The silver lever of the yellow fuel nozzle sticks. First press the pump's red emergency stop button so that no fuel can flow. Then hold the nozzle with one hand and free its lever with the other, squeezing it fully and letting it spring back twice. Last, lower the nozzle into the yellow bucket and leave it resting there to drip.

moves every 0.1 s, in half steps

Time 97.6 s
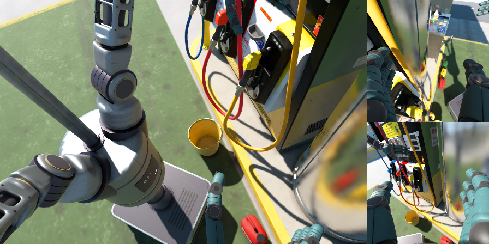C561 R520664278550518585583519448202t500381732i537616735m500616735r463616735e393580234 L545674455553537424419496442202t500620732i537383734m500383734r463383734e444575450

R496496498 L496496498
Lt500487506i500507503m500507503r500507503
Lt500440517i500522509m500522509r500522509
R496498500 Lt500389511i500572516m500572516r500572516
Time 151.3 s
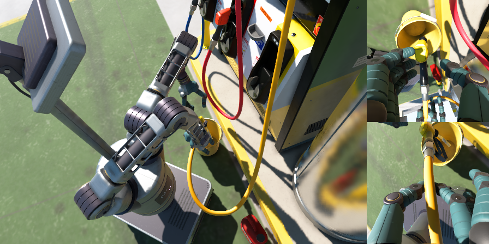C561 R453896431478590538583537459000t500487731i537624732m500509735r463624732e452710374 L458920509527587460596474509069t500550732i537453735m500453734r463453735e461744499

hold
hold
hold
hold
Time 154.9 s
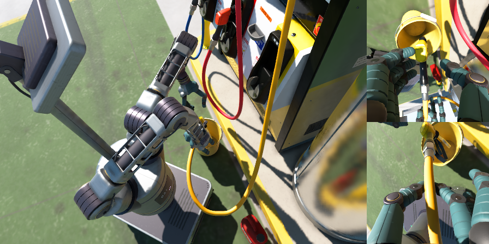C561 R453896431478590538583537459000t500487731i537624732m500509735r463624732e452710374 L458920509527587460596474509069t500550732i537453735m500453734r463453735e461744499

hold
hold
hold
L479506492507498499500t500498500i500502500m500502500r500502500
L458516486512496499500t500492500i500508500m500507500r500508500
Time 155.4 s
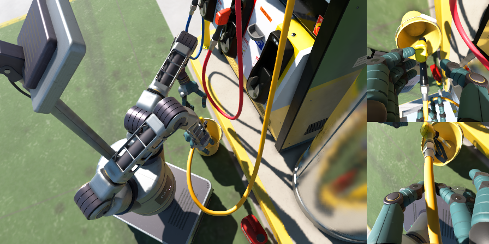C561 R453896431478590538583537459000t500487731i537624732m500509735r463624732e452710374 L457920510527588460596474509069t500550732i537453735m500453734r463453735e461744500

L434526476518494500500t500488500i500512500m500512500r500512500
L420534472523494498500t500498500i500501500m500501500r500501500
L414538466525494499500t500493498i500503499m500503499r500503499e440508526
L411538467524492501500t500496500i500503500m500503500r500503500e438518525
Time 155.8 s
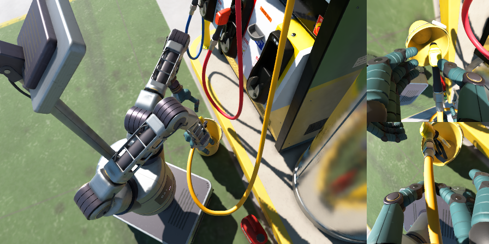C561 R453896431478590538583537459000t500487731i537624732m500509735r463624732e452710374 L444928505530592474595471509054t500542732i537460735m500460734r463460735e450743504

L418540462524492501500t500496499i500503500m500503500r500503500e442530523
L426548456526492502500t500493498i500504499m500504499r500504499e451550518
Re498496499 L445558448527492500500t500499500i500502500m500502500r500502500e475572510
L465568440524494501500t500498500i500502500m500501500r500502500
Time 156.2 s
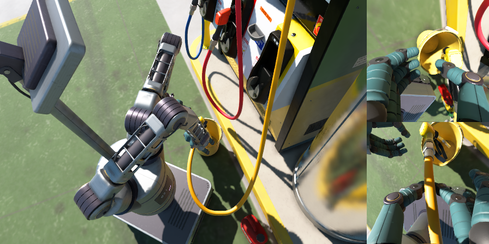C561 R453896431479590538583537459000t500487731i537624732m500509735r463624732e452710374 L428938498531595494595469508044t500536730i537464734m500464734r463464734e439753508

L486572437521494502500t500502502i500500501m500500501
R501490498 L502574436520494501500t500499500i500501500
L508574439520494501500t500494498i500503499m500503499r500503499
L511572443520494501500t500501500i500501500m500501500r500500501e529612468
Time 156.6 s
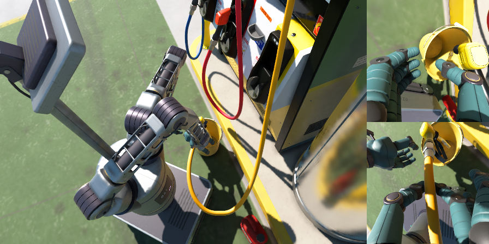C561 R453896431479590538583537459000t500487731i537624732m500509735r463624732e452710374 L426956484532594511594467507043t500535731i537466734m500464734r463466734e443776505

L512568453515496501500i500499500
L512564466511496501500t500504502r500499501
L512556481506498501500t500502501
R498488499 L511550487504498500500
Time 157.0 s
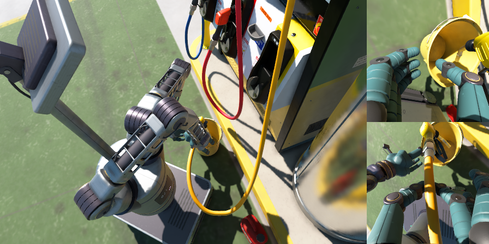C561 R453896431479590538583537459000t500487731i537624732m500509735r463624732e452710374 L428970477531593520594467506044t500537732i537465734m500465734r463465735e446795499

L509542495
L507538499
R499490497 L508534502
L504532500t500498500i500502500m500502500r500504499e494524490
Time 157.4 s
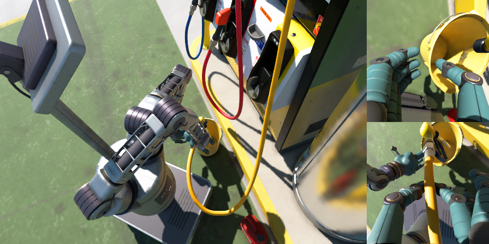C561 R453895431479590538583537459000t500487731i537624732m500509735r463624732e452710374 L430979477532593521594466506045t500537732i537465734m500465734r463465735e446803495

L503526499t500495500i500504500m500504500r500506499
L502518501i500504500m500504500r500506500
L502508501t500495500i500504500m500504500
Lt500501500i500499500m500499500r500499500
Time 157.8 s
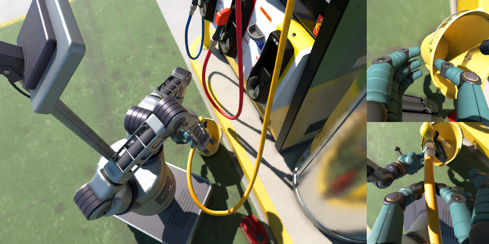C561 R453896431479590538583537459000t500487731i537624732m500509735r463624732e452710374 L430984477531593521594467506036t500533732i537469734m500469734r463471735e445806494

Lt500497499i500501500m500502500r500501499
Lt500498500i500502500r500503500
Lt500496500i500504500m500504500r500504500
Lt500496500i500504500m500504500r500504500
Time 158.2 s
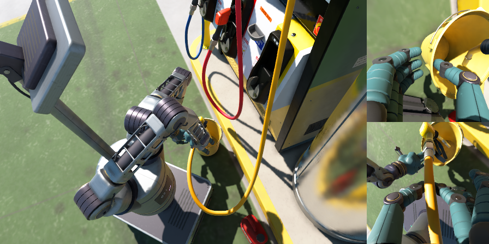C561 R453896431478590538583537459000t500487731i537624732m500509735r463624732e452710374 L430984477531593521594467507032t500530731i537471734m500471734r463473734e445806494

Lt500496500i500504500m500504500r500505500
Lt500496500i500504500m500504500
Lt500496500i500504500m500504500r500504500
Lt500496500i500504500m500504500r500505500
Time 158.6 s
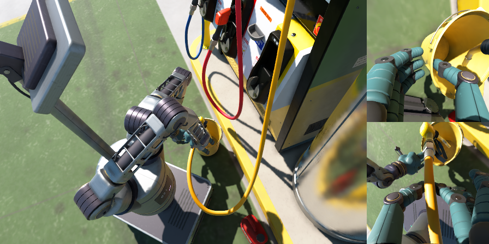C561 R453896431478590538583537459000t500487731i537624732m500509735r463624732e452710374 L430984477531593521594467507023t500526731i537476734m500476734r463478734e445806494

Lt500501500i500504500m500504500
Li500504500m500504500r500505500
L498498499t500502500i500504500m500504500r500505500
Li500504500m500504500r500505500
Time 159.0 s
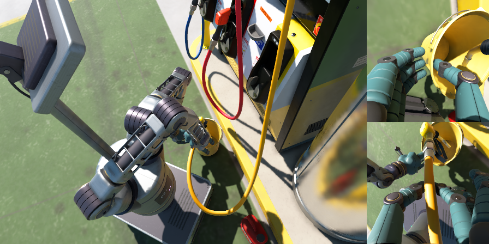C561 R453896431478590538583537459000t500487731i537624732m500509735r463624732e452710374 L430984477531593521594467507018t500527732i537481734m500481734r463485734e445806494

Li500504500m500504500r500505500
Li500504500m500504500r500505500
Li500504500m500504500r500504500
Li500504500m500505500r500503500
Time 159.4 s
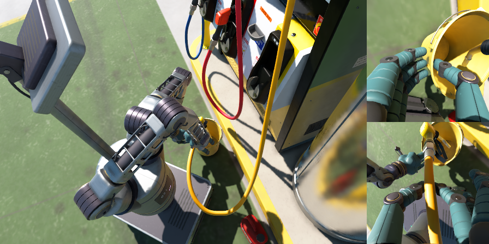C561 R453896431478590538583537459000t500487731i537624732m500509735r463624732e452710374 L430984477531593521594467507014t500527732i537486734m500486734r463490735e445806494

Li500504500m500505500
Li500504500m500505500
Lt500498500i500501500m500500499r500501500
Lt500493498i500502499m500502499r500504499
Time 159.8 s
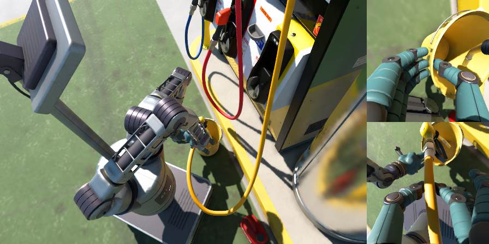C561 R453896431478590538583537459000t500487731i537624732m500509735r463624732e452710374 L430984477531593521594467507009t500527732i537489734m500490734r463491734e445806494

Lt500488496i500504498m500504498r500506498
Lt500486495i500505497m500505498r500507497
Lt500489496i500504498
Li500503499m500505498r500506498
L498498499
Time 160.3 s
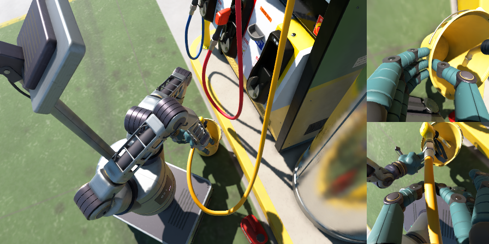C561 R453896431478590538583537459000t500487731i537624732m500509735r463624732e452710374 L430984477531593521594467506001t500521730i537493732m500492733r463495733e445806494

L500500500
Lt500491497
hold
L498500499
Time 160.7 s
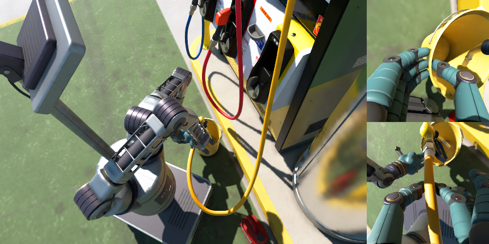C561 R453896431478590538583537459000t500487731i537624732m500509735r463624732e452710374 L430984477531593521594467506001t500521730i537493732m500492733r463495734e445806494

hold
hold
R503498504
R505508509
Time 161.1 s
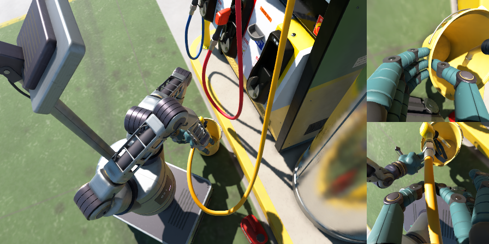C561 R453896431478590538583537459000t500487731i537624732m500509735r463624732e452711374 L430985477531593521594467506001t500521730i537493732m500492733r463495734e445806493

R507518517
R510524521e497532521
R510528521
R511530519
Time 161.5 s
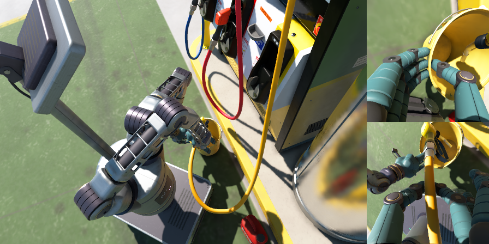C561 R455904436478590537583538459000t500487731i537624732m500509735r463624732e451719379 L430985477531593521594467506000t500521730i537493732m500492733r463495734e445807494

R509532518
R507534512
R503534508
R501534503
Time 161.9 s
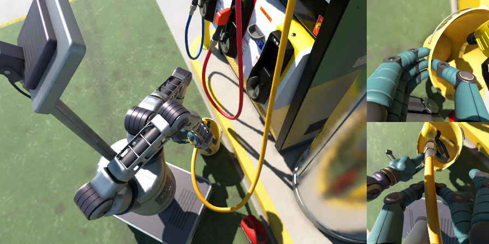C561 R456913439478590537583538459000t500487731i537624732m500509735r463624732e452729382 L430985477531593521594467506000t500521730i537493732m500492733r463495734e445807494

R500536500e513538495
R503534499
R499528497
R501518498
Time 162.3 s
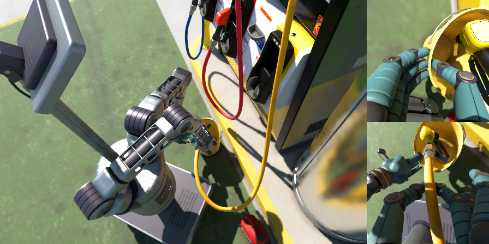C561 R456923439478590538583538459000t500487731i537624732m500509735r463624732e454738382 L430985477531593521594467507000t500521730i537493732m500492733r463495734e445807494

R501504498
hold
Li500504499m500506498
Rm500465480
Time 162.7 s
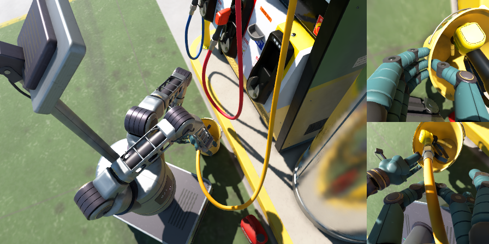C561 R456924439478590538583537459000t500487731i537624732m500509735r463624732e455739381 L430985477531593521594467506000t500521730i537493732m500492733r463496734e445807494

hold
hold
hold
hold
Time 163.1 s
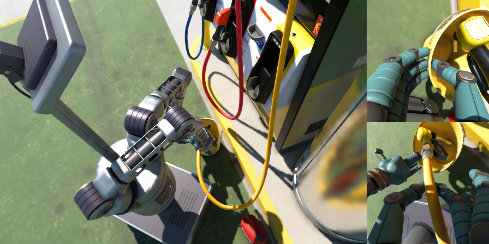C561 R456924439478590538583537459000t500487731i537624732m500509735r463624732e455739381 L430985477531593521594467507000t500521730i537494733m500492733r463495734e445807494

Lt500490496r500506497
hold
hold
hold
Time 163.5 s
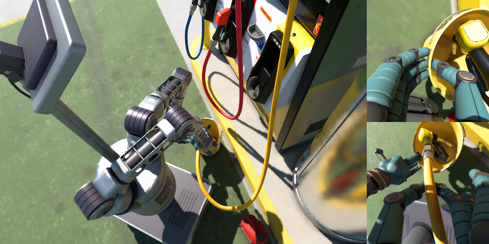C561 R456924439478590538583537459000t500487731i537624732m500509735r463624732e455739381 L430985477531593521594467506000t500521730i537494733m500492733r463496733e445807494

hold
hold
hold
hold
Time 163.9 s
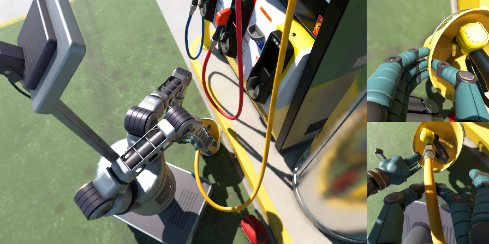C561 R456924439479590538583537459000t500487731i537624732m500509735r463624732e455739381 L430985477531593521594467506000t500521730i537494733m500492733r463496733e445807493

hold
hold
hold
hold
